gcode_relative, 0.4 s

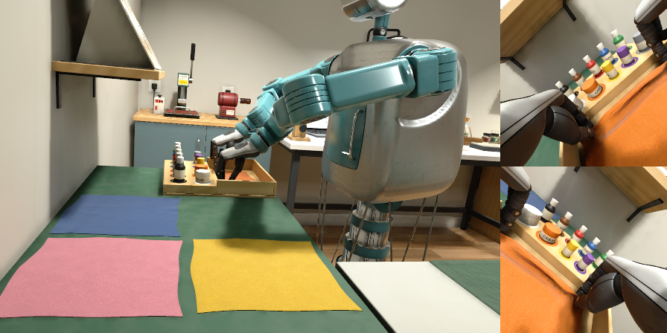R 463 -243 831, 16 3 -99, 99 -3 16, 0, tips 15 38 125, 17 51 126, 7 45 63. L 466 -48 830, 16 -4 -99, -99 2 -16, 0, tips 16 -39 125, 21 -53 126, 5 -49 125. Base. Camera 669 1006 1131, -24 -94 -22, -97 23 9

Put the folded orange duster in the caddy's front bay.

T1 G91 G1 X1.2 Y-0.2 Z0.1 A0.0 B-0.5 C0.0 S0.0
T2 G91 G1 X1.7 Y-0.4 Z0.2 A0.2 B-0.5 C0.0 S0.0
